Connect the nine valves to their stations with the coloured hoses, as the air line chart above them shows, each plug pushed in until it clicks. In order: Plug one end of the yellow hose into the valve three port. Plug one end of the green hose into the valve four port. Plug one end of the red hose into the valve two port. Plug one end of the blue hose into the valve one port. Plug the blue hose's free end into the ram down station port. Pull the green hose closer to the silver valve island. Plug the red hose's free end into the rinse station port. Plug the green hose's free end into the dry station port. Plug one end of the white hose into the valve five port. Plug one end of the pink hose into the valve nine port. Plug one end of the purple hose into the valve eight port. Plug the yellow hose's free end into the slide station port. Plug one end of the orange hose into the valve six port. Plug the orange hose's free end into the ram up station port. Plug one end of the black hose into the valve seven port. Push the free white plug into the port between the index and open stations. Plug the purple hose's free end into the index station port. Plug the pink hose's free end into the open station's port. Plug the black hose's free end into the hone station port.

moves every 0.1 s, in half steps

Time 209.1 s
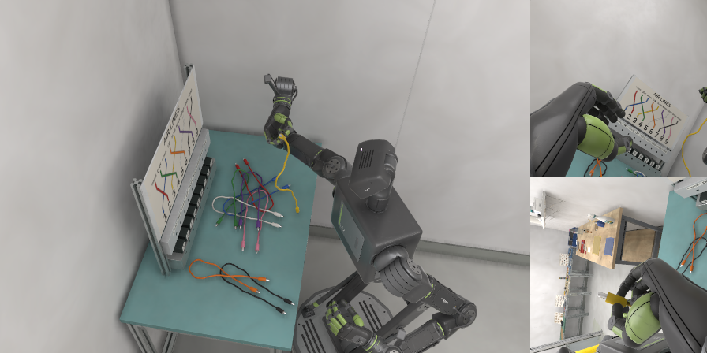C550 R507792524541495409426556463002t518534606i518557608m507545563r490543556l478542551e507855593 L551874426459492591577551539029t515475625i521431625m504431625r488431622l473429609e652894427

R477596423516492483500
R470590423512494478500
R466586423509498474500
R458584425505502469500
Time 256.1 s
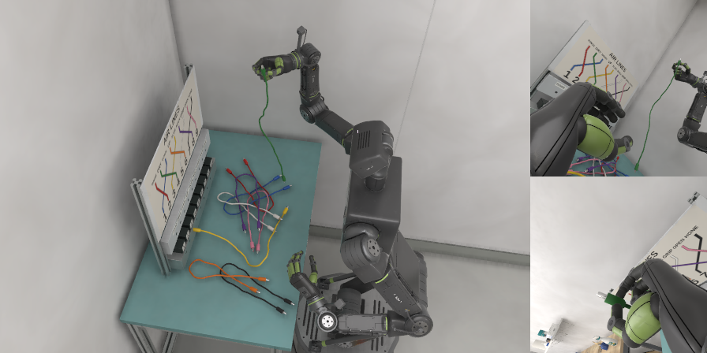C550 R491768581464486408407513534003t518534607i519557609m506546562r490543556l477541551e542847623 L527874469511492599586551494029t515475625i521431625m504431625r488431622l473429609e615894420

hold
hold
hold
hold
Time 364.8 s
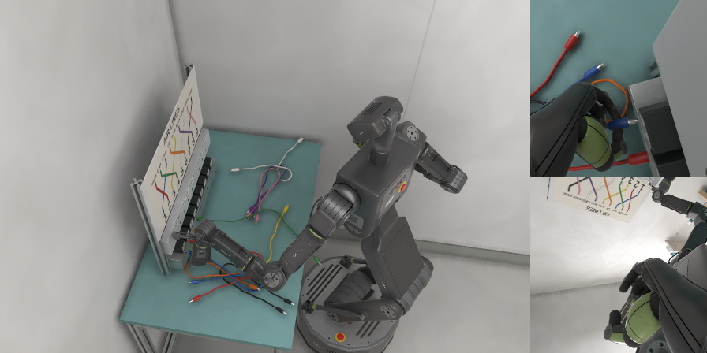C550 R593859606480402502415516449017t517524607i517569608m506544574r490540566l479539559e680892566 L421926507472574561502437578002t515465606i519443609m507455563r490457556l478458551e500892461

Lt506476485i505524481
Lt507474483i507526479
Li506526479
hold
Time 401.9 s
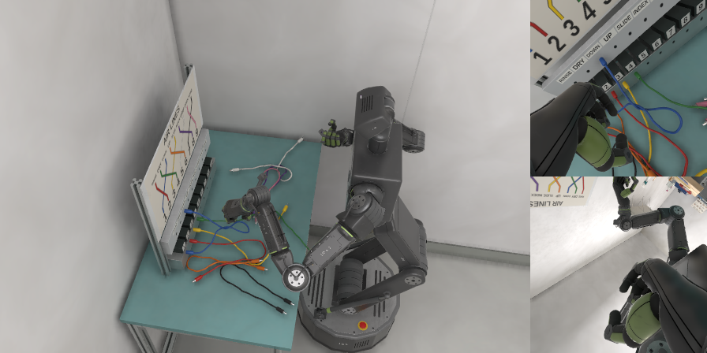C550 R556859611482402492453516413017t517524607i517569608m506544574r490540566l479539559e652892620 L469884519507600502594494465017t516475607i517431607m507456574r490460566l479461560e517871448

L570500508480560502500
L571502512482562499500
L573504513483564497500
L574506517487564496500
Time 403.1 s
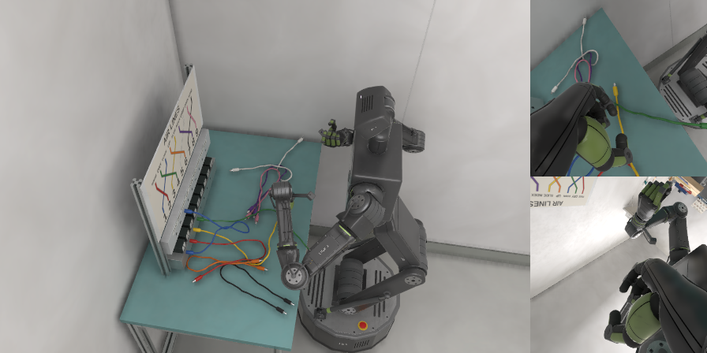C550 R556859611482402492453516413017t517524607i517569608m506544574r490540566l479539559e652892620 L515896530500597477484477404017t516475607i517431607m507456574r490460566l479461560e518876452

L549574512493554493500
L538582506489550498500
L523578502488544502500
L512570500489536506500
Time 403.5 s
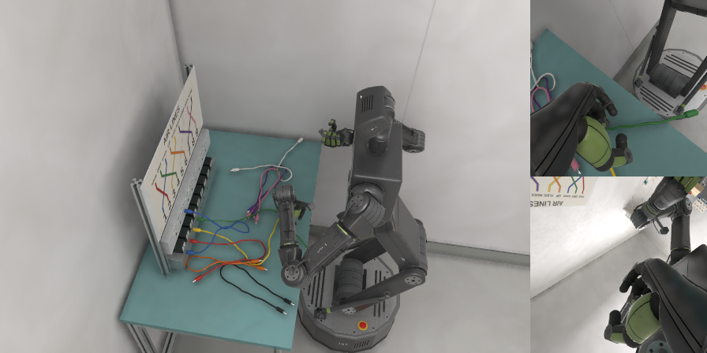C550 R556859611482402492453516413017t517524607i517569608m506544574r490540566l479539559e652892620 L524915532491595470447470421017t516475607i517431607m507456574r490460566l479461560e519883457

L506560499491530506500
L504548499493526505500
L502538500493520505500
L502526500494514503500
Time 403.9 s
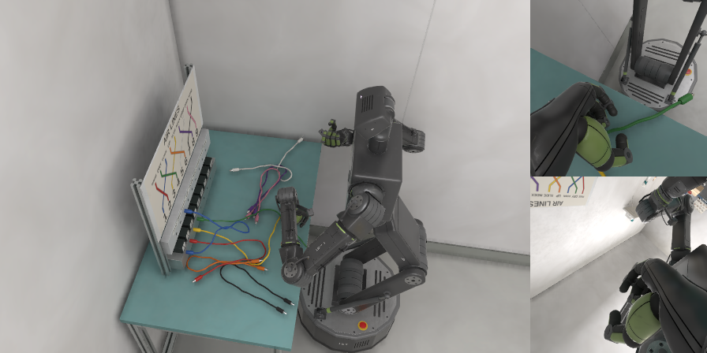C550 R556859611482402492453516413017t517524607i517569608m506544574r490540566l479539559e652892620 L524925532482592466435463433017t516475607i517431607m507456574r490460566l479461560e519886461

L500512500
L500502500
hold
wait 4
L498500500
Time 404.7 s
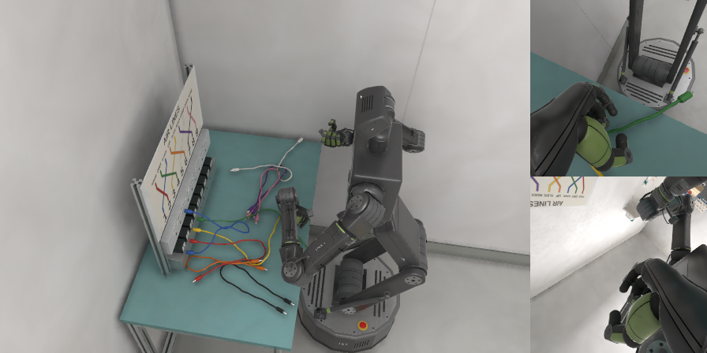C550 R556859611482402492453516413017t517524607i517569608m506544574r490540566l479539559e652892620 L524926532481592466434462435017t516475607i517431607m507456574r490460566l479461560e519886462

hold
hold
hold
L498502498509502492500t500498500i500501500
L494508499519504482500t501492498i501507498m500500499r500500498l500500498
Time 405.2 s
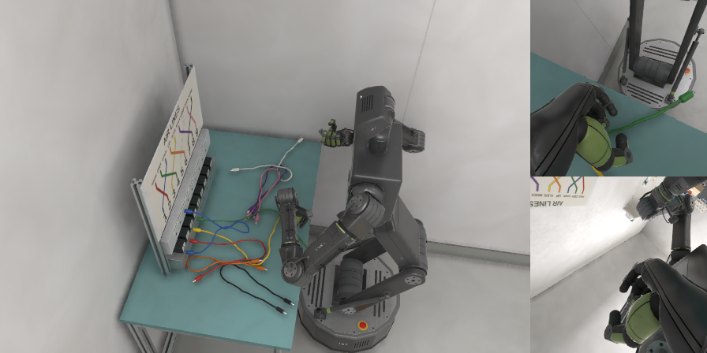C550 R556859611482402492453516413017t517524607i517569608m506544574r490540566l479539559e652892620 L524927532483593469433466434017t516475607i517431607m507456574r490460566l479461560e520886461

L490512500526506475500t501496499i501503499m499500500r500500499l500500499
L490514500527506471500t501491497i501508497m500500498r500499498l500500498
L492512499526506473500t500503501i499498502m500500501r500500501l500500501
L492510499521504478500
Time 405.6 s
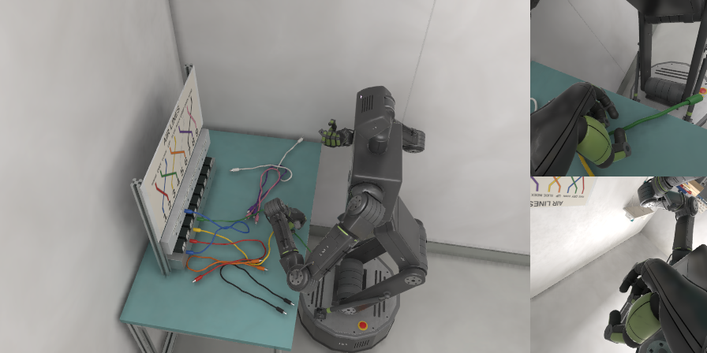C550 R556859611482402492453516413017t517524607i517569608m506544574r490540566l479539559e652892620 L523930533501599488426493433006t517468605i518437606m506457573r490460564l479461558e524887455

L496506501512502488500i499496502
hold
L500498500
hold
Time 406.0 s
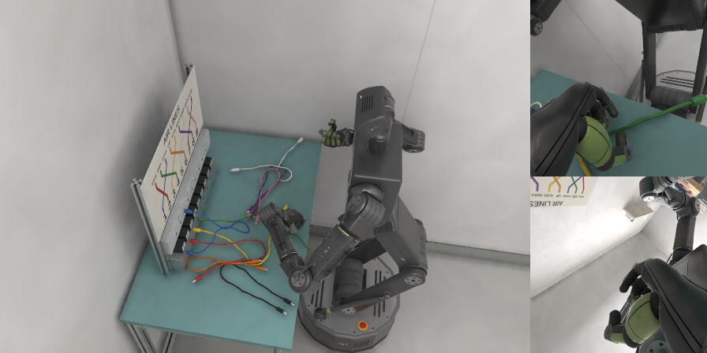C550 R556859611482402492453516413017t517524607i517569608m506544574r490540566l479539559e652892620 L522930533507600493425500434013t517473606i517433608m506456574r490460566l478461559e525888454

L500498498i500501500
L507500493t501496499i501504499m500500499r500500499
L512504486498500500500t500499500i500501500m500500501r500500501
L517506481t501494498i501505498m500500499r500500499l501500499
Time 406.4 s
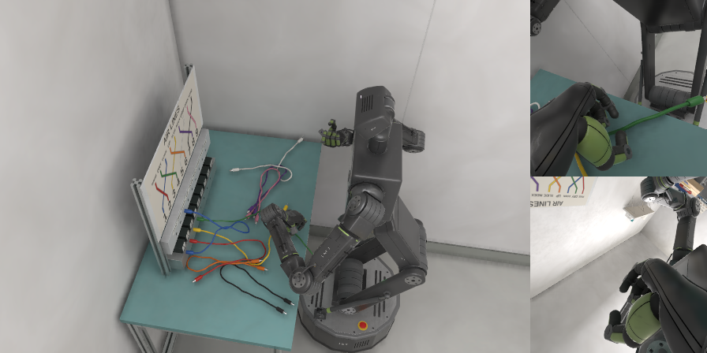C550 R556859611482402492453516413017t517524607i517569608m506544574r490540566l479539559e652892620 L523931532506600493425500434011t518471606i518435607m506457574r490460565l478461559e526888453

L519508478498502498500t500500501i500499500m500500501r500500501l501500500
L515516483
L508520490l500500501
L501518496t500501500
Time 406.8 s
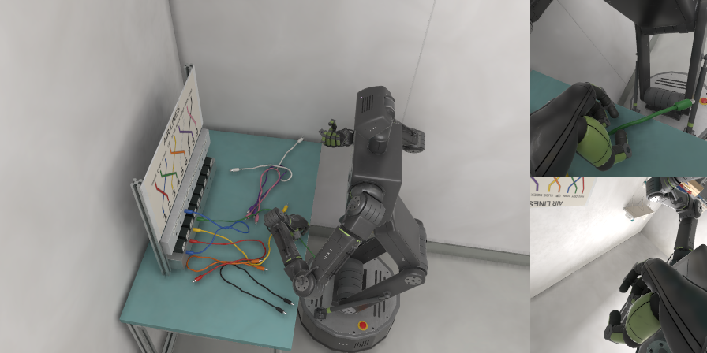C550 R556859611482402492453516413017t517524607i517569608m506544574r490540566l479539559e652892620 L526934528507599491425499434010t518471607i518435607m506457575r490460566l479461559e529888450

L500514498
hold
hold
hold
Lt500495500i500504501
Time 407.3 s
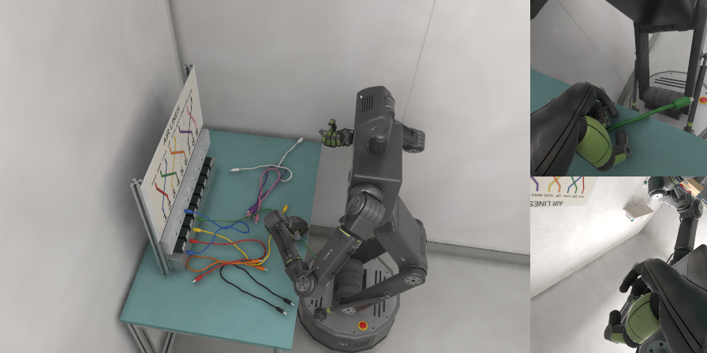C550 R556859611482402492453516413017t517524607i517569608m506544574r490540566l479539559e652892620 L527936528507599491425499434010t518471606i518435607m506457575r490460566l479461560e530888450

hold
Li500505500
Li501506500
Lt500499500
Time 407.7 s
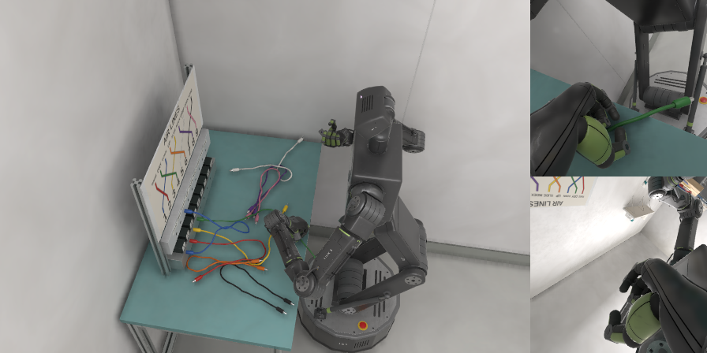C550 R556859611482402492453516413017t517524607i517569608m506544574r490540566l479539559e652892620 L526936528507599491425499434003t518466607i518440608m506457575r490460566l479461560e530888450

Lt500503500i501505500
Lt500504500i501505500
Li500505500
Lt500499499i500501499
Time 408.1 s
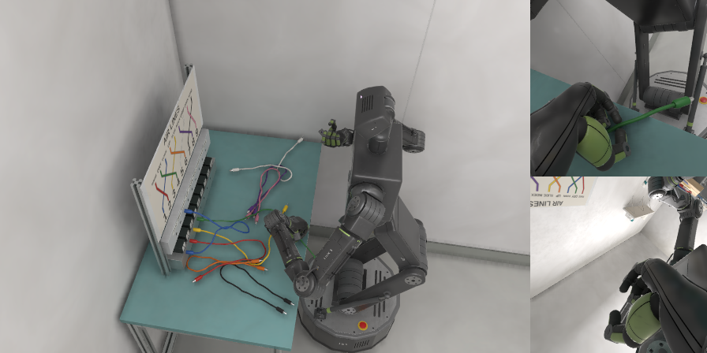C550 R556859611482402492453516413017t517524607i517569608m506544574r490540566l479539559e652892620 L526936528507599491425499434003t518469606i519446608m506457575r490460566l479461560e530888450

Lt500495499i500502498m500500498r500500498l500500498
Lt500495500i501505499m500500499r500500499l501500500
Lt500496501i500504500
Lt500495500i500504499m500500501r500500501l500500501
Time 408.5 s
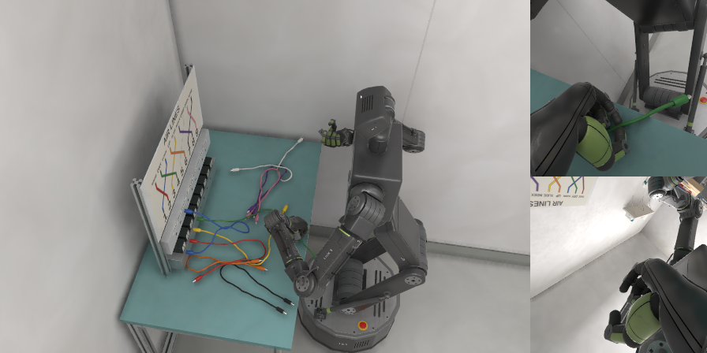C550 R556859611482402492453516413017t517524607i517569608m506544574r490540566l479539559e652892620 L526936528507599491425499434000t517466607i519448608m506457573r490460565l479461559e530888450

Lt500498499i500502499
Lt501495498i501505497m500500499r500500499l500500499
Lt501493496i502507495m500500497r500500497l501500497
hold
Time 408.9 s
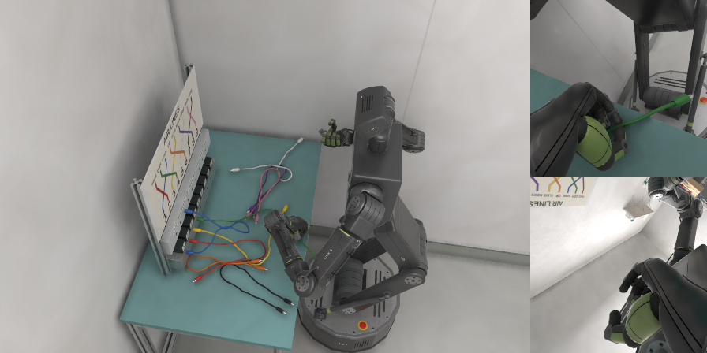C550 R556859611482402492453516413017t517524607i517569608m506544574r490540566l479539559e652892620 L526936528507599491425499434000t517465607i519448609m507457573r490460565l479461558e530888450

Lm500500497r500500497l501500497
Lm500500497r500500497l501500497
Lm500500497
Lm500500497r500500497l500500498
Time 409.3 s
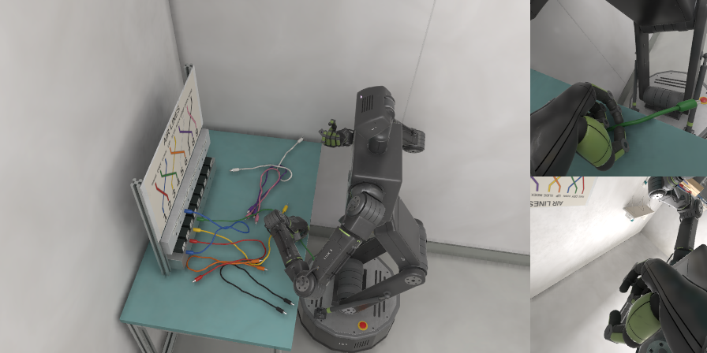C550 R556859611482402492453516413017t517524607i517569608m506544574r490540566l479539559e652892620 L526936528507599491425499434000t518464606i521448608m507457569r490460561l479461555e530888450

Lm500500497r500499497l500500498
Lm500500497l500500498
Lm500500497r500499498l500499498
Lr500499498
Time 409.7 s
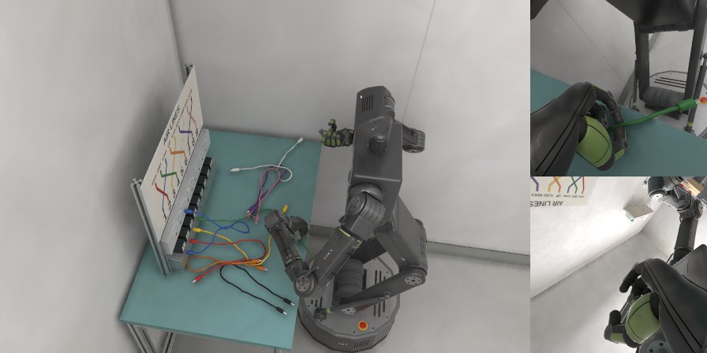C550 R556859611482402492453516413017t517524607i517569608m506544574r490540566l479539559e652892620 L526936528507599491425499434000t518464606i521448608m507456565r490459558l479460552e530888450

Lm500499498
Lr499499499l500499499
Lm500499499r499499499
L500498500l500499499
L500492500r500498499
L500484500l500499500
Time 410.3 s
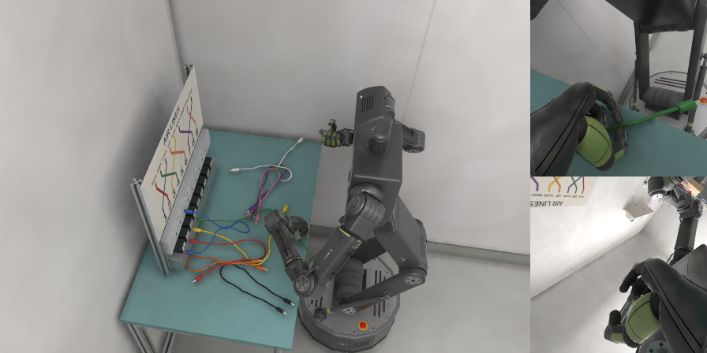C550 R556859611482402492453516413017t517524607i517569608m506544574r490540566l479539559e652892620 L527935528507599491425499434000t518464606i521448608m507455563r490458556l478459551e529888450

L500478500
L500474500
L500470500
L500468500
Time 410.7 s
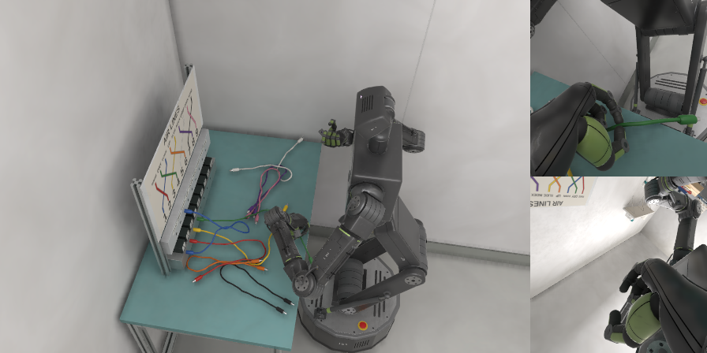C550 R556859611482402492453516413017t517524607i517569608m506544574r490540566l479539559e652892620 L527930528507599491425499434000t518464606i521448608m507455563r490457556l478458551e528887450

L498472500
L498482500
L500492500
hold
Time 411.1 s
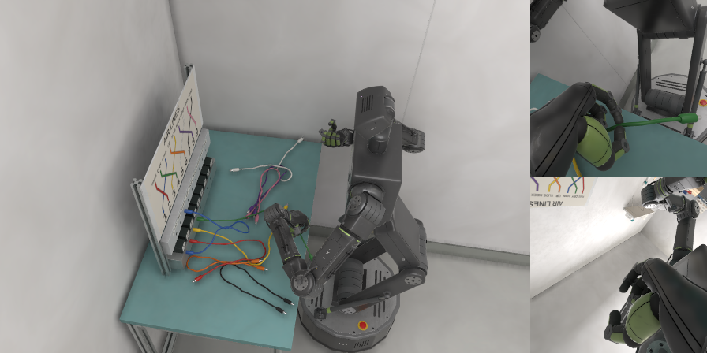C550 R556859611482402492453516413017t517524607i517569608m506544574r490540566l479539559e652892620 L526926528507599491425499434000t518464606i521448608m507455563r490457556l478458551e527886450

hold
hold
hold
hold
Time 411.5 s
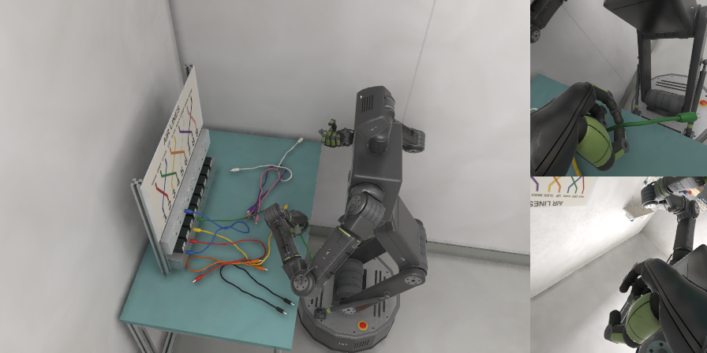C550 R556859611482402492453516413017t517524607i517569608m506544574r490540566l479539559e652892620 L526926528507599491425499434000t518464606i521448608m507455563r490457556l478458551e527886450

hold
hold
hold
hold
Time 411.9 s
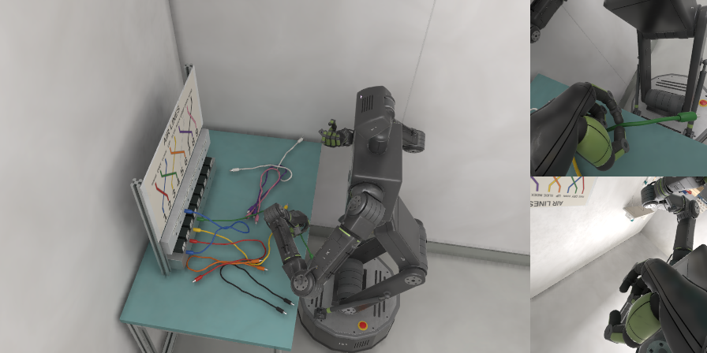C550 R556859611482402492453516413017t517524607i517569608m506544574r490540566l479539559e652892620 L526926528507599491425499434000t518464606i521448608m507455563r490457556l478458551e527886450

L494490501502496500500
L486482502504490501500
L478476502505486503500
L474472503504484501500
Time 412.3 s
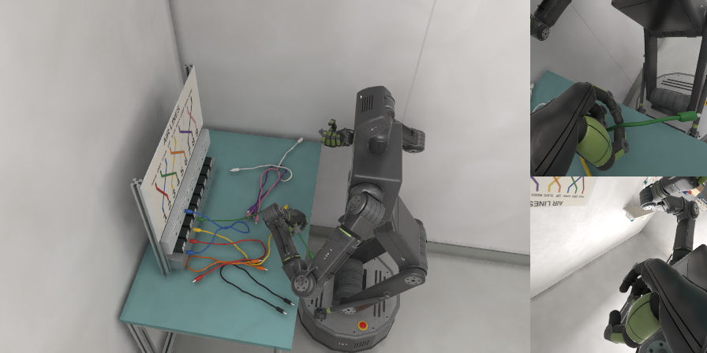C550 R556859611482402492453516413017t517524607i517569608m506544574r490540566l479539559e652892620 L524923529506600494429500430000t518464606i521448608m507455563r490457556l478458551e527884448

L466468502504480501500
L455468500505476503500
L444474496503470504500
L437482491500466502500
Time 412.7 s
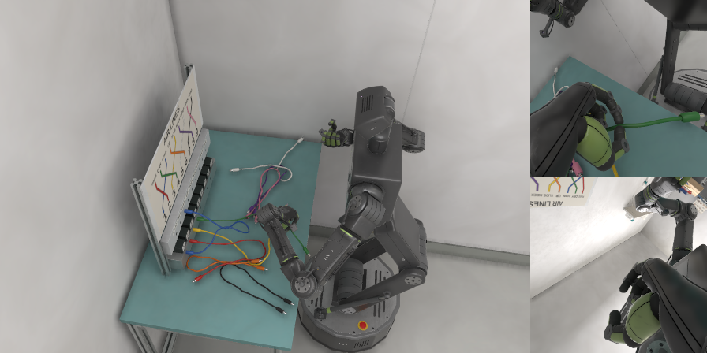C550 R556859611482402492453516413017t517524607i517569608m506544574r490540566l479539559e652892620 L514917529505600498443501418000t518464606i521448608m507455563r490457556l478458551e527881446

L430490484500462502500
L428496482500460502500
L430502482500462502500
L430508482501462504500
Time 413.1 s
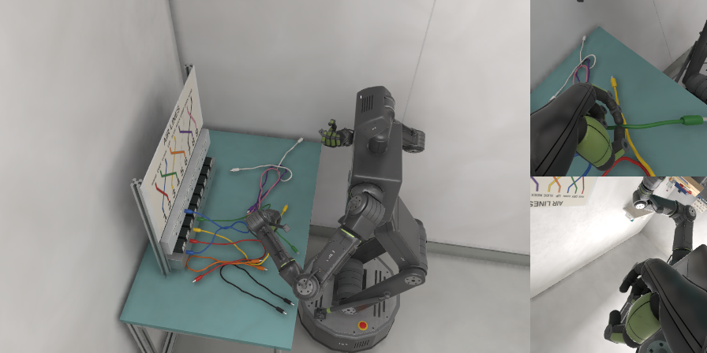C550 R556859611482402492453516413017t517524607i517569608m506544574r490540566l479539559e652892620 L499916525505600500469501405000t518464606i521448608m507455563r490457556l478458551e528879443

L440520484500464502500
L449532485500468500500
L468544489499474496500
L489550496499480496500
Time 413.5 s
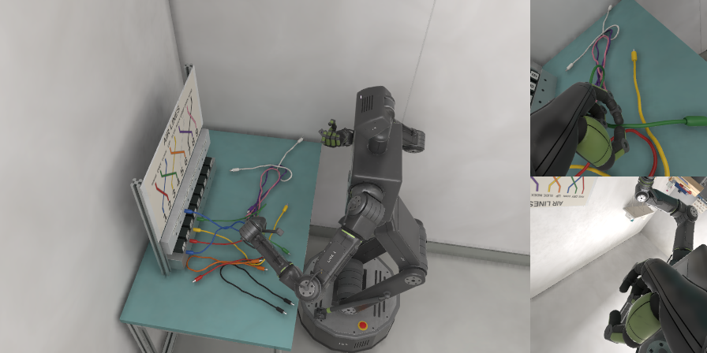C550 R556859611482402492453516413017t517524607i517569608m506544574r490540566l479539559e652892620 L488923522506600501492502400000t518464606i521448608m507455563r490457556l478458551e529880442

L498546500499486496500
L500538502497490494500
L500530502497494494500
L500522500499496496500
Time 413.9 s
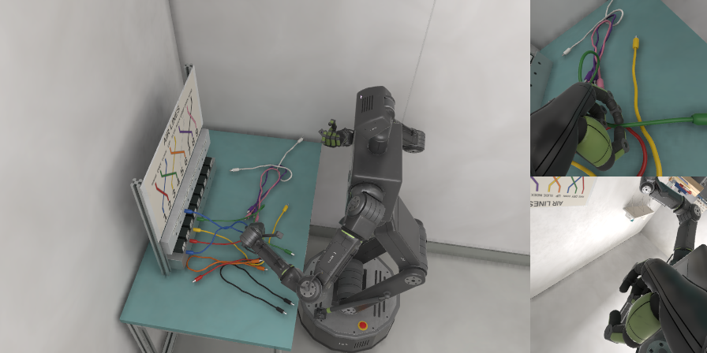C550 R556859611482402492453516413017t517524607i517569608m506544574r490540566l479539559e652892620 L488931522510599500501500400000t518464606i521448608m507455563r490457556l478458551e531884444

L500512500
L500502500500498500500
hold
hold
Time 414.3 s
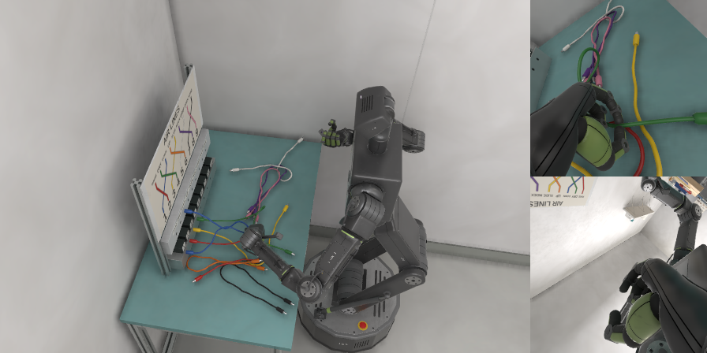C550 R556859611482402492453516413017t517524607i517569608m506544574r490540566l479539559e652892620 L488933522511599501502500400000t518464606i521448608m507455563r490457556l478458551e531884444

hold
hold
hold
hold
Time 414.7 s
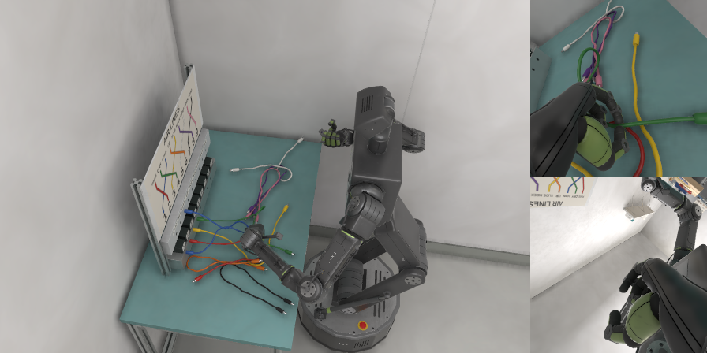C550 R556859611482402492453516413017t517524607i517569608m506544574r490540566l479539559e652892620 L488933522511599501502500400000t518464606i521448608m507455563r490457556l478458551e531884444

Lt500498499i498501498m500500502r500501502l500501501
Lt499506500i497490500m500501507r500501504l501502505
Lt499511500i497482500m500500508r500504507
Lt500513501i497482499r500502508
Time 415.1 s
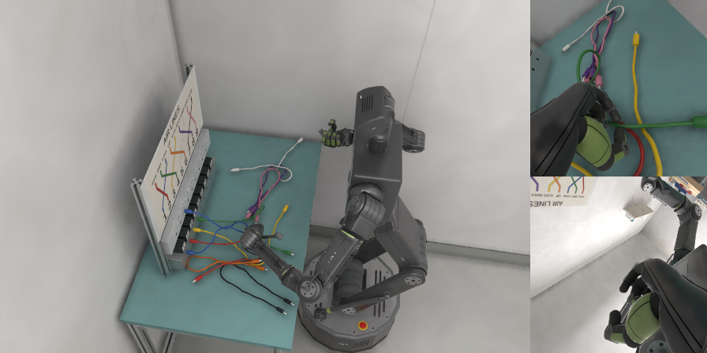C550 R556859611482402492453516413017t517524607i517569608m506544574r490540566l479539559e652892620 L488933522511599501502500400007t517469606i519440608m507456569r490459560l478460555e531884444

Li498488500m500500505r500501505
Lt500504500i499496500r500499503l500500502
hold
Lr500500501
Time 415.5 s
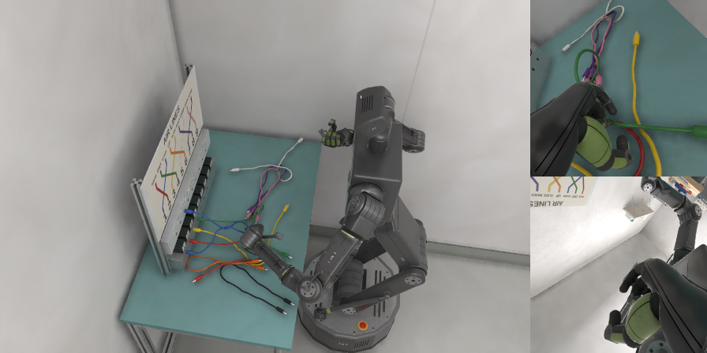C550 R556859611482402492453516413017t517524607i517569608m506544574r490540566l479539559e652892620 L488933522511599500502500400021t517478607i517428608m507456574r490459565l478460557e531884444

Ll500500502
hold
hold
Ll501501501
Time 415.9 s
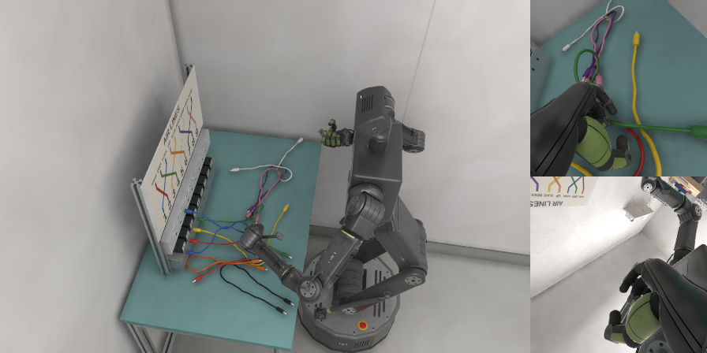C550 R556859611482402492453516413017t517524607i517569608m506544574r490540566l479539559e652892620 L488933522511599500502500400021t517478606i517429608m507456574r490460566l478460559e531884444

L500490500
L500480500
L500470500
L498464500
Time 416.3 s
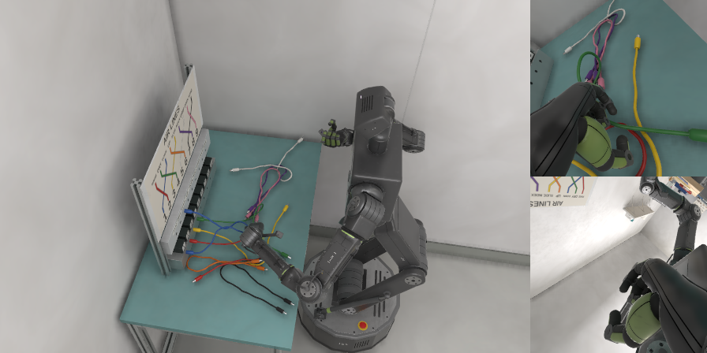C550 R556859611482402492453516413017t517524607i517569608m506544574r490540566l479539559e652892620 L488929522511599501502500400021t517478606i517429608m507456574r490460566l479461560e531883443

L492456499495500497500
L486454500491500494500
L478456502488500488500
L472460501485498486500
